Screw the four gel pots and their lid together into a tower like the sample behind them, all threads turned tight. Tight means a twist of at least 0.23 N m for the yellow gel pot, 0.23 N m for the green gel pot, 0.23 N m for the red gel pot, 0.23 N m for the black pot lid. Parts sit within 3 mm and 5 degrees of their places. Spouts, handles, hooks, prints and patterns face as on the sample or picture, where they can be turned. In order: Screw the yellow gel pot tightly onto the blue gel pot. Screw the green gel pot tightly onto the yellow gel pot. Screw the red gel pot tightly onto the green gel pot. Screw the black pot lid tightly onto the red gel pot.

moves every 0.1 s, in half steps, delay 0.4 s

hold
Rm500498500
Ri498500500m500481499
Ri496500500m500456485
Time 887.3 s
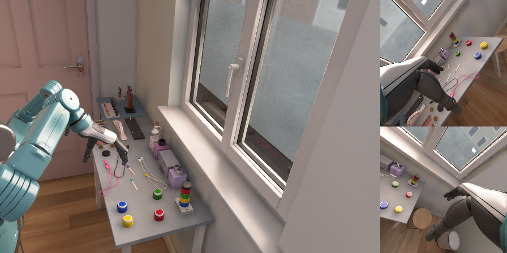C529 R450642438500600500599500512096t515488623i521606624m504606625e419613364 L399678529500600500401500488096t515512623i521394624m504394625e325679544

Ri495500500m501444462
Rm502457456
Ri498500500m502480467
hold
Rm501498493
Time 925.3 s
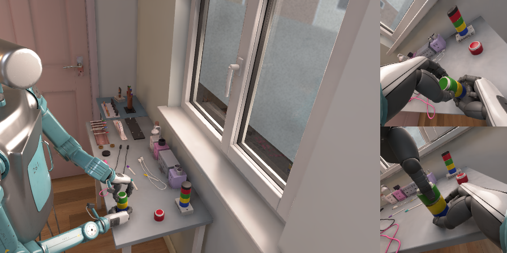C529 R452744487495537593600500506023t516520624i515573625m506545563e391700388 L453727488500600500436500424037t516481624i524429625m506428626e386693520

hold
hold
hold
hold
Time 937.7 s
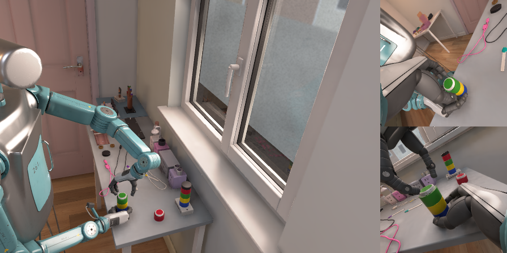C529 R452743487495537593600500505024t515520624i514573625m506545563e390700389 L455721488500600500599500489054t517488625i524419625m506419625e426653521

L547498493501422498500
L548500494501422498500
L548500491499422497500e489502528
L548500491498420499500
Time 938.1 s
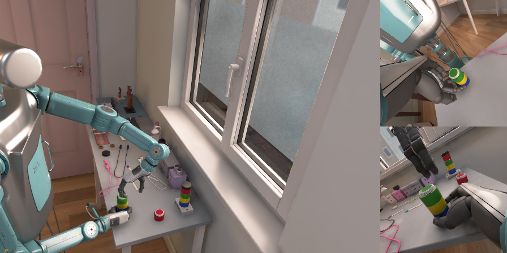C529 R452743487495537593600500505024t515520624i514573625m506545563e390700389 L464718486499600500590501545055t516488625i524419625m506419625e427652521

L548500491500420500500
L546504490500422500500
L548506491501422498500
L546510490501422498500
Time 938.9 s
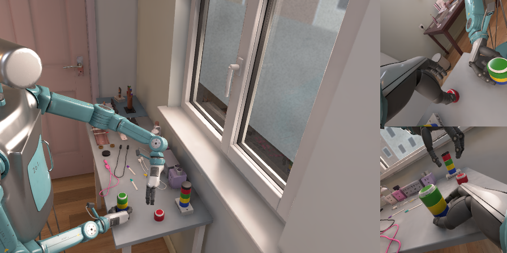C529 R452743487495537593600500505024t514520624i514573625m506545563e390700389 L485718482499600501488499599054t515488625i524419625m506419625e422655531

L513538498501446498500
L505536498499468497500
L501530498498488499500
L500520500
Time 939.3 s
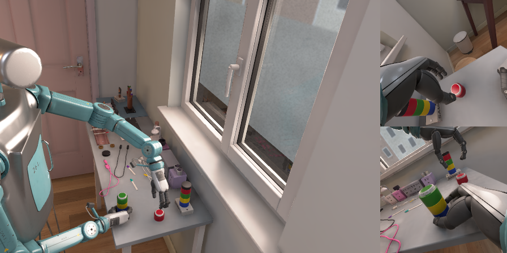C529 R452743487495537593600500505024t514520624i514573625m506545563e390700389 L493723481499600500438499578054t515488625i524419625m506419625e420656534

hold
hold
hold
hold
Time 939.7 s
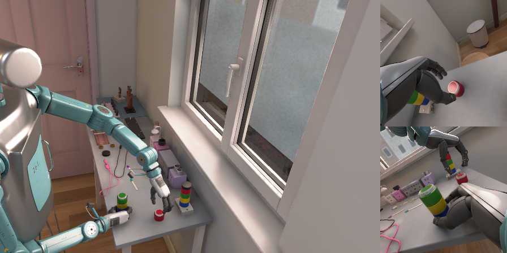C529 R452743487495537593600500505024t514520624i514573625m506545563e390700389 L494730480500600500423500564054t515488625i524419625m506419625e419658533

L500514500
R500502500 L500530500500498500500
L498540499
L500540500
L500534500
L500524500
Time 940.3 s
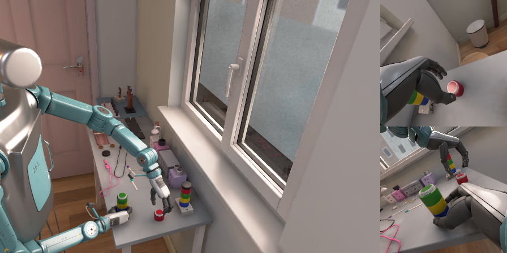C529 R452743487495537593600500505024t514520624i514573625m506545563e390700389 L494731480500600500424500564054t515488625i524419625m506419625e419659532

hold
L500504500
hold
hold
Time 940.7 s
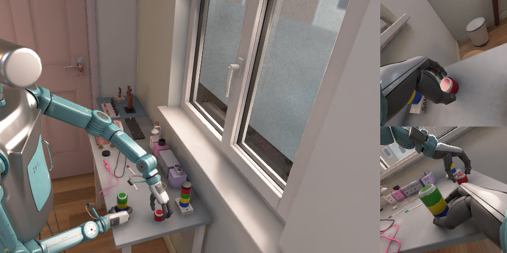C529 R452743487495537593600500505024t515520624i514573625m506545563e390700389 L494739480500600499423500564054t515488625i524419625m506419625e418663528

hold
L501502498t500495500i500505500m500505500
L503504499
Li500505500m500505500
Lt500496500i500505500m500505500
Lt500496500i500505500m500505500
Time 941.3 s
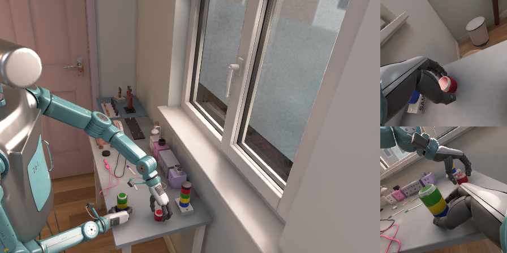C529 R452743487495537593600500505024t515520624i514573625m506545563e390700389 L494741480500600500423500564054t515488625i524419625m506419625e418664528

Lt500496500i500505500m500505500
Lt500499500i500501500m500501500
L499496502t500490498i500504499m500504498
L500478500502490501500t501481496i499508498m500508497
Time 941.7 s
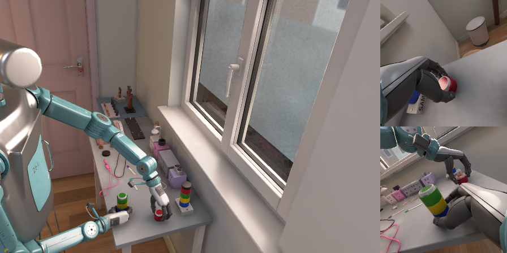C529 R452743487495537593600500505024t515520624i514573625m506545563e390700389 L494741480500600500423500564043t515483625i524424625m506424625e418664527

L498458499502478501500t502475493i499511497m500511496
L495438497500462500500
L493424501500448500500t502476494i498512498m500513497e488490536
L479418505500436500500
L456420511500426500500
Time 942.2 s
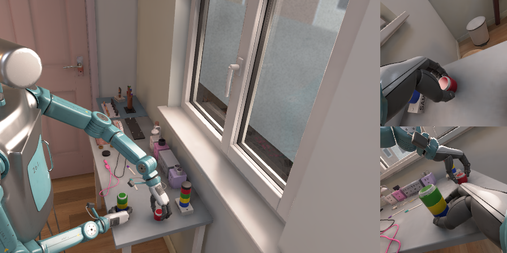C529 R452743487495537593600500505024t515520624i514573625m506545563e390700389 L494740480500600500423500563039t515481625i524427625m506427625e418663528

L429436514500420500500
L409462518500418500500
L398484518500418500500
L392496520500418500500e479532493
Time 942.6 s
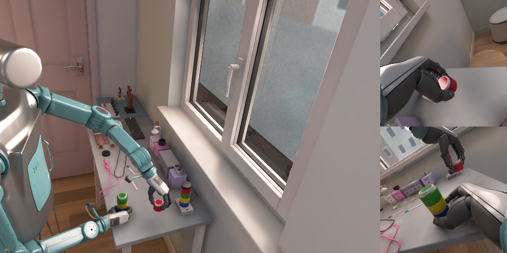C529 R452743487495537593600500505023t515520624i514573625m506545563e390700389 L491725480499600501405499532037t516480624i524428625m506427625e416661536

L398502518502426501500e483528489
L408508515501438503500e483532484
L429514510501458503500
L453518507501480503500
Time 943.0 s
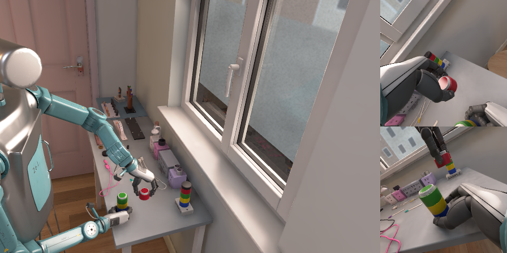C529 R452743487495537593600500505023t515520624i514573625m506545563e390700389 L474715484500600500403500474037t516480624i524428626m506427626e409666539

L476516503
hold
L498504499501500503500
hold
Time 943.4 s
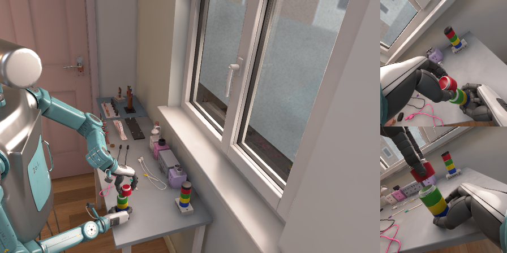C529 R452743487495537593600500505023t515520624i514573625m506545563e390700389 L456715487502600500424501435037t516480624i524428626m506427626e405673538

hold
hold
L500502500
L501508498
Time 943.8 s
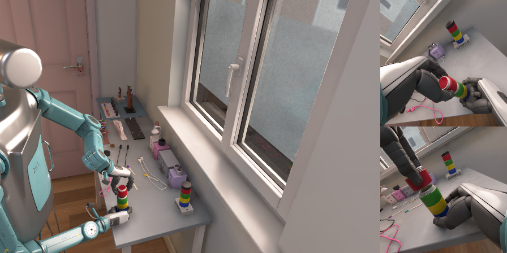C529 R452743487495537593600500505023t515520624i514573625m506545563e390700389 L452717488500600500426500433037t516480624i524428626m506427626e404674538

L501512498
L501512498
L500510500
L500510500
L500512500
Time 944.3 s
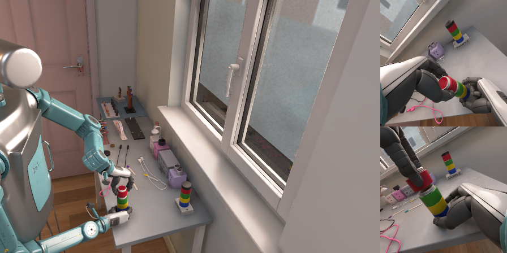C529 R452743487495537593600500505023t515520624i514573625m506545563e390700389 L452718488500600500426500433037t516480624i524428626m506427626e404674537

hold
R500500500 L500500500
L500500500
hold
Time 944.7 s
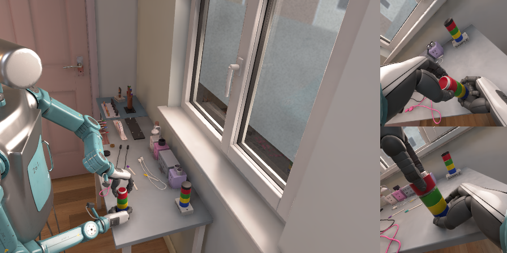C529 R452743487495537593600500505024t514520624i514573625m506545563e390700389 L453720488500600500426500433037t516480624i524428626m506427626e403675537

hold
hold
hold
L498500499500512500500
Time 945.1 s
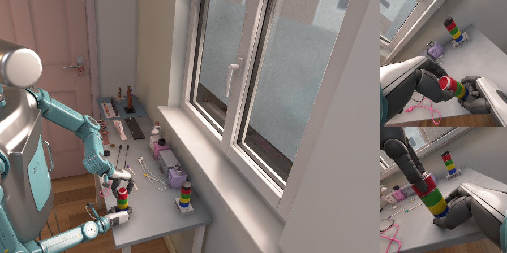C529 R452743487495537593600500505023t514520624i514573625m506545563e390700388 L453721488500600500426500433037t516480624i524428626m506427626e403675537

L498500499500526500500
L500500500499544502500
L500502500497562501500
L498502499497584501500e475450573
L498502499499602502500
L498502499499610502500
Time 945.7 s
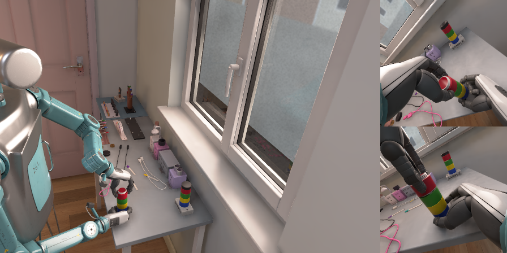C529 R452743487495537593600500505023t514520624i514573625m506545563e390700388 L453721487500600501418501443037t516480624i524428626m506427626e402674539

L497502501497612501500e482426560
L497502501497606501500
L497502501499598502500
L498502499499584502500e537426506
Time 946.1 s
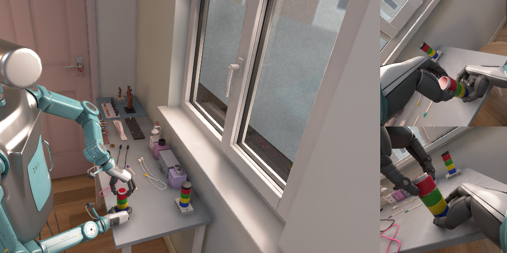C529 R452743487495537593600500505023t514520624i514573625m506545563e390700389 L453721487500600501400500503037t516480624i524428626m506427626e398665552

L500502500497568501500e548424494
L499502502499558502500
L501502503502556501500
L502502501502562501500e513516484
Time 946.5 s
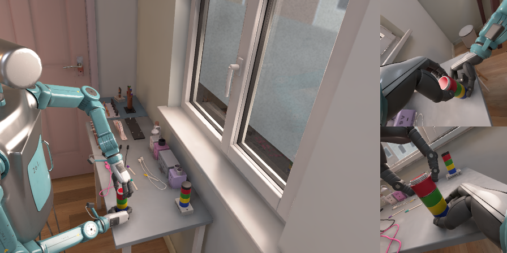C529 R452743487495537593600500505024t514520624i514573625m506545563e390700389 L452721487500600500429500570037t516480624i524428626m506427626e397650562

L500502500500570500500e499556484
L497502501499578502500
L497502501499590502500
L500502500500602500500
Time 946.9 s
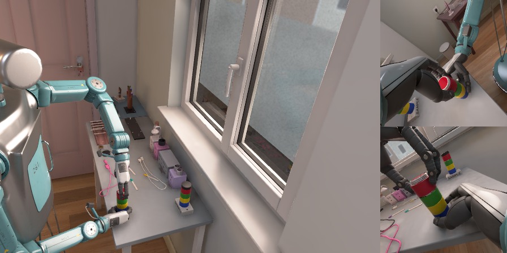C529 R452743487495537593600500505024t514520624i514573625m506545563e390700388 L452721488501600500464500593037t516480624i524428626m506427626e406637560

L500502500500610500500
L500502500502614501500
L500502500503614499500e561496410
L500502500503614499500t500477494i499512497m499513495
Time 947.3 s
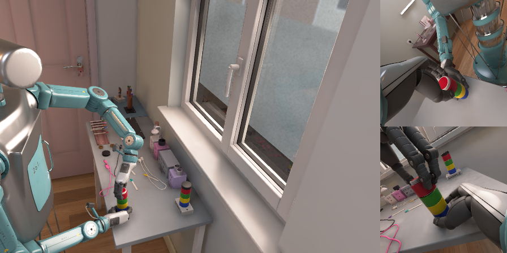C529 R452743487495537593600500505024t514520624i514573625m506545563e390700389 L452721488500600499523501597037t516480624i524428626m506427626e409646554

L500502500501614498500
L500502500501612498500e536486428
L502502501503612499500e532474435
L502500501503614499500
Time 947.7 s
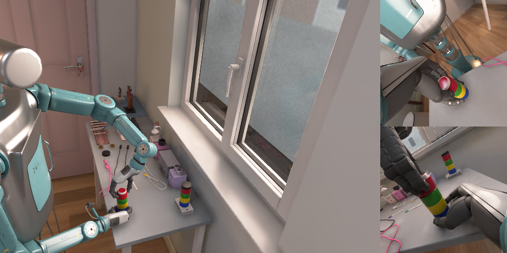C529 R452743487495537593600500505024t514520624i514573625m506545563e390700389 L452721488500600499586500551037t516480624i524428626m506427626e421648538

L502500501502598501500
L500500500500574500500e509482480
L500500500500544500500
hold
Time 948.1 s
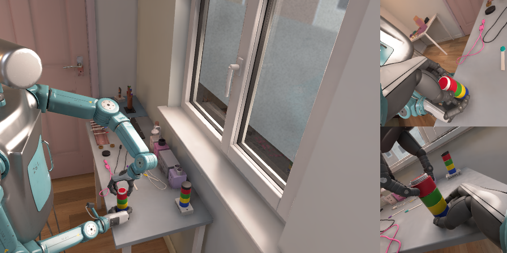C529 R452743487495537593600500505024t514520624i514573625m506545563e390700389 L452721488500600499596500472037t516480624i524429625m505428625e429645522

hold
L500500500500494500500t500478495i499510498m501510497
L500500500500492500500t500490498i499505499m500505498
L500500500500492500500t500501500i500499500m499500500
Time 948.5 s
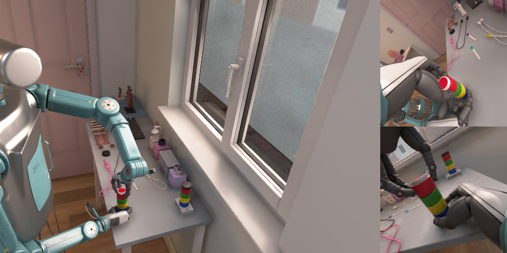C529 R452743487495537593600500505024t514520624i514573625m506545563e390700389 L452721488499600500573500432037t516480624i524429625m505428625e431641517

L500502500500490500500m499499500
L500500500500472500500t501501500i500498500m500498500
L500500500500448500500t501501500i500498500m500498500
L500502500500424500500t501503500i500496500m500496500
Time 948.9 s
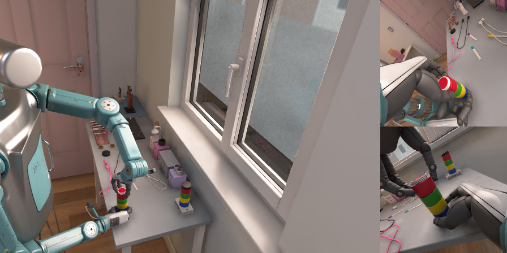C529 R452743487495537593600500505024t514520624i514573625m506545563e390700389 L452721488499600500575500434038t515481624i524428625m506428625e431642517

L500502500500406500500t500505500i500494500m501495500e488512535
L500500500500398500500t500503500
L500500500500396500500
L500500500500396500500e467508571
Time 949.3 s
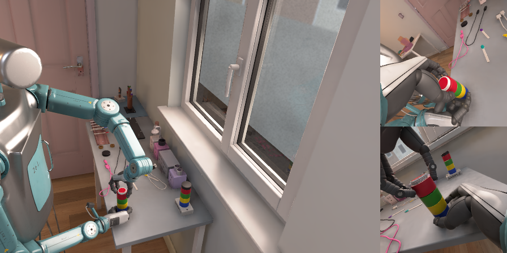C529 R452743487495537593600500505023t514520624i514573625m506545563e390700389 L452721488500600500590500457042t515483624i524426625m505425625e430643519

L500500500500396500500
L500500500500398500500
L500500500500398500500e446500580
L500500500498398499500
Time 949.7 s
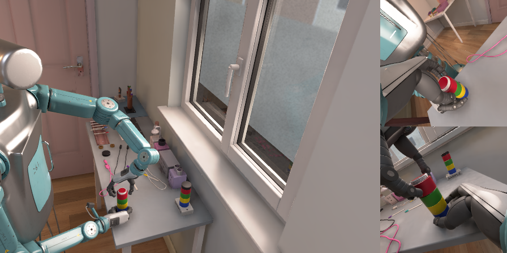C529 R452743487495537593600500505023t514520624i514573625m506545563e390700388 L452721488500600500596500529051t515486624i524420625m506421625e427646528

L498500499498396499500e441488573
L497500501500398500500
L499500502500402500500e461464547
L500500500500416500500
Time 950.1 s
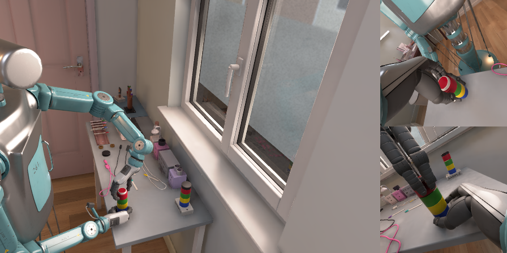C529 R452743487495537593600500505023t514520624i514573625m506545563e390700388 L453721488500600501550500587051t515486624i524420625m506421625e418647544

L499500497498432499500
L497500496498440499500e477502517
L497500496497438501500
L500500500499432502500
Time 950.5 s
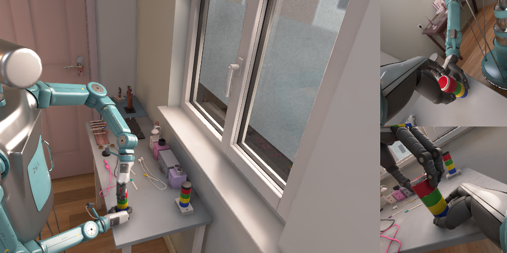C529 R452743487495537593600500505023t514520624i514573625m506545563e390700388 L452721488500600501480499598051t515486624i524420625m506421625e407642557

L502500501500428500500
L502500501501418498500
L504500502501404498500
L504498500501396498500e500572462
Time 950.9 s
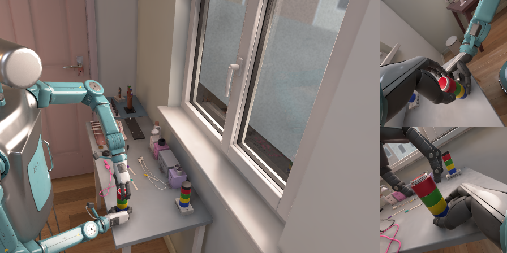C529 R452743487495537593600500505023t514520624i514573625m506545563e390700389 L452721487500600500444500583051t515486624i524420625m506421625e402642561

L503498499501396498500
L503500499501396498500
L500502500500396500500e533562420
L500502500502408501500
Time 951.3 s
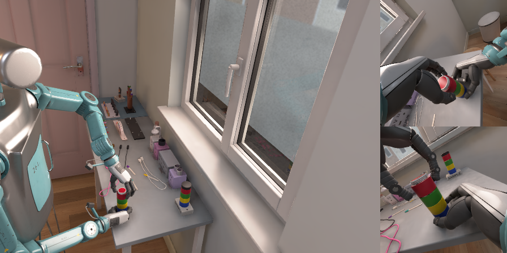C529 R452743487495537593600500505023t514520624i514573625m506545563e390700389 L452721488499600500404499529051t515486624i524420625m506421625e396656560

L501500498502428501500
L499500497502454501500
Rt502527492 L498500499502480501500
hold
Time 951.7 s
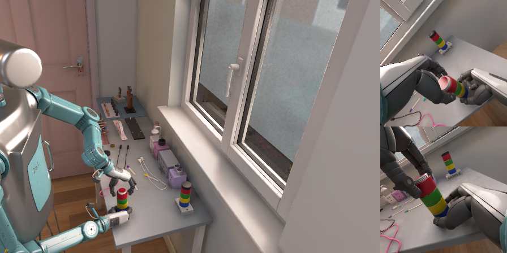C529 R452743487495537593600500505023t514520624i514573625m506545563e390700388 L452721488500600499410500456051t515486624i524420625m506421625e400670547

hold
Lt500498500i499501500
L503502499500506500500t500494500i499505500m500505500
L503502499500508500500
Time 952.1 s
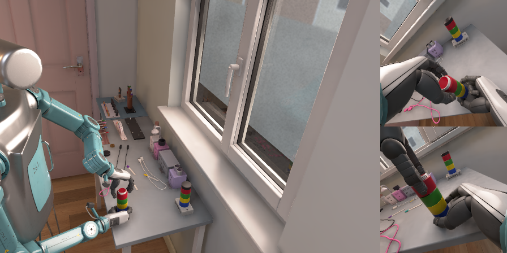C529 R452743487495537593600500505023t514520624i514573625m506545563e390700388 L452721488500600499426500433051t515486624i524420625m506421625e402675537

L503500499500508500500t500495500i500505500m500505500
L500500500500510500500t500496500i500505500m500505500
L500500500500530500500t499501500i500505500m500505500e495480527
L500500500500556500500t499500500i500501500m500501500
L498500499500582500500t500487498i500505499m500505498
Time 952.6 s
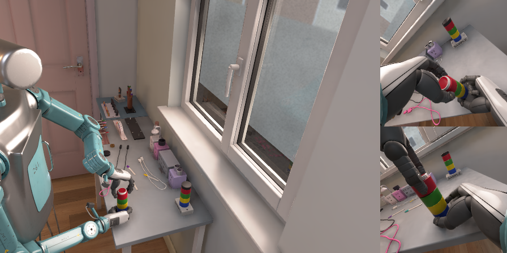C529 R452743487495537593600500505023t514520624i514573625m506545563e390700388 L453721488500600500424500435043t516482624i523424625m506424625e402675538

L498500499500598500500t502472493i499510497m500510496e472442578
L498502499499606502500t503465489i498515496m500515495
L498500499499608502500i498516496m500515495
L497500501497608501500t503467489i498517496m500517494e494424549
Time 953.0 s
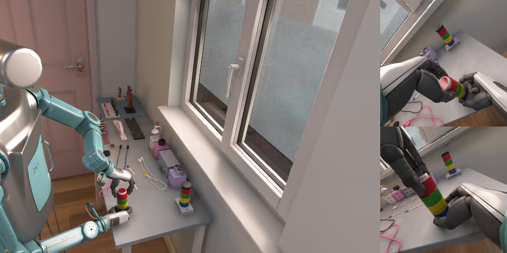C529 R452743487495537593600500505023t514520624i514573625m506545563e390700389 L453721488500600500412500453041t515483625i524427626m506427626e401671543

L497502501497604501500
L499502502497588501500
L500500500497570501500
L500500500499562502500
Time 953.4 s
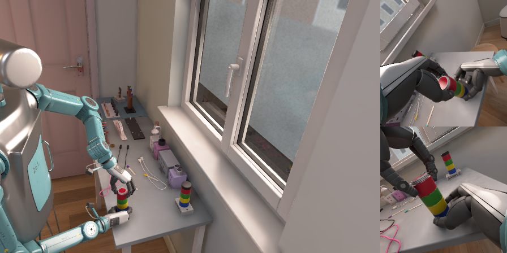C529 R452743487495537593600500505023t514520624i514573625m506545563e390700389 L452721487499600501403499525037t516479624i523427625m506427625e396659558

L500502500500558500500
L502502501500558500500e522492484
L500500500500558500500e505530487
L498500499500560500500e504542484
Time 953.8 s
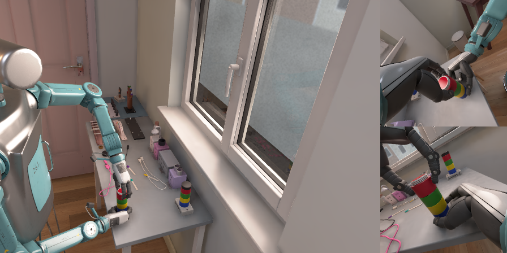C529 R452743487495537593600500505023t514520624i514573625m506545563e390700388 L452721488500600500434500575036t516479624i524427625m506427625e401644562

L498500499500574500500
L498502499500592500500
L500502500500604500500
L499500502500608500500
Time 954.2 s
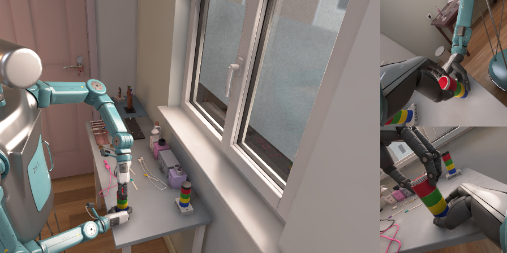C529 R452743487495537593600500505023t514520624i514573625m506545563e390700389 L452722488500600500475500597036t516479624i524427625m506427625e406641559

L500502500500606500500e561500419
L500502500502602501500
L500500500502588501500
L499500502502572501500
